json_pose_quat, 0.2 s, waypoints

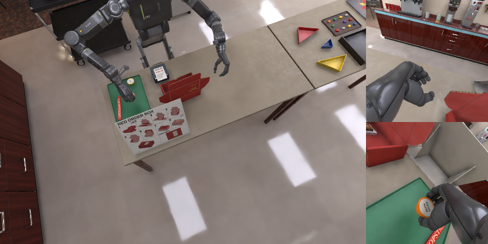R 442 -365 93, 0 0 -100, 96 27 0, 42, tips 15 18 124, 21 76 126, 4 73 125, -12 69 122, -27 70 109. L 598 244 206, 35 -61 -71, -87 -49 0, 28, tips 15 -25 124, 21 -68 125, 4 -68 125, -12 -68 121, -28 -71 109. Base. Camera 1213 -251 1309, -33 11 -94, 41 91 -3
{"right": {"position": [0.442, -0.365, 0.093], "rotation": [0.001, -0.604, -0.797, 0.000], "gripper": 0.042, "thumb": [0.015, 0.018, 0.124], "index": [0.021, 0.076, 0.126], "middle": [0.004, 0.073, 0.125], "ring": [-0.012, 0.069, 0.122], "little": [-0.027, 0.070, 0.109]}, "left": {"position": [0.598, 0.244, 0.206], "rotation": [0.192, 0.798, -0.465, 0.331], "gripper": 0.028, "thumb": [0.015, -0.025, 0.124], "index": [0.021, -0.068, 0.125], "middle": [0.004, -0.068, 0.125], "ring": [-0.012, -0.068, 0.121], "little": [-0.028, -0.071, 0.109]}, "base": [0.000, 0.000, 0.000]}

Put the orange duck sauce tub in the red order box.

{"right": {"position": [0.442, -0.363, 0.096], "rotation": [0.002, -0.600, -0.800, -0.001], "gripper": 0.026, "thumb": [0.015, 0.029, 0.122], "index": [0.020, 0.066, 0.124], "middle": [0.004, 0.068, 0.124]}, "left": {"little": [-0.028, -0.070, 0.109]}}
